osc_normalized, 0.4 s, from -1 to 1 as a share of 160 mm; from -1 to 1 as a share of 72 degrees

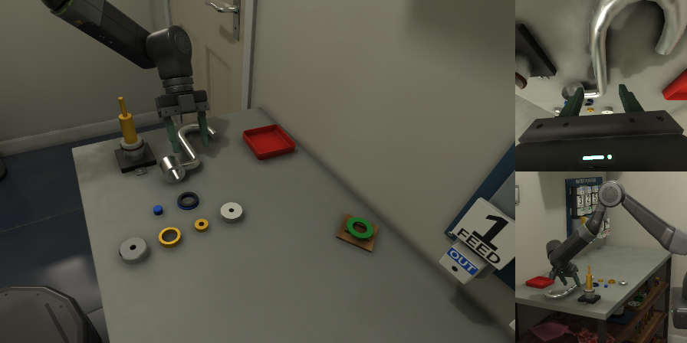R 636 -178 45, -20 -49 -85, 95 -29 -6, 62. Base. Camera 300 -671 481, 58 48 -66, 68 -73 7

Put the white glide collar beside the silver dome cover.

[-0.057, 0.051, 0.565, -0.001, -0.011, 0.002, -0.14, 0.000, 0.000, 0.000]
